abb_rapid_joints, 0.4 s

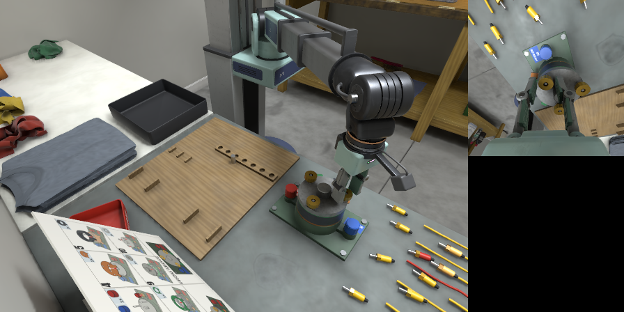R joints 42 99 186 195 0 -99 158, 662 -560 122, 0 0 -100, -35 -94 0, 35. Torso joints 546. Camera 762 -977 581, -53 51 -68, 73 68 -6
MoveAbsJ [42.4,99.1,185.7,195.4,0.0,-99.3,158.3], vmax, fine, tool0;
g_MoveTo 35.0;
Set_torso [546.5];

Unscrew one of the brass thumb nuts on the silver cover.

MoveAbsJ [42.4,99.0,185.6,195.3,0.0,-99.2,158.4], vmax, fine, tool0;
g_MoveTo 18.0;
